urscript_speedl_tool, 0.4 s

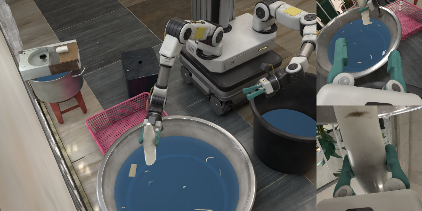R -128 1074 834, -22 30 -93, 98 7 -21, 51. L 283 937 944, -93 34 -16, 2 46 89, 72. Camera 1360, -6 72 69, 100 8 0

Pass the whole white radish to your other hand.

speedl(in_tool([-0.077, 0.274, -0.151, -1.15, -0.61, -1.32]), a=5) # right
rq_move(108) # right
speedl(in_tool([0.000, 0.000, 0.000, 0.00, 0.00, 0.00]), a=5) # left
rq_move(0) # left
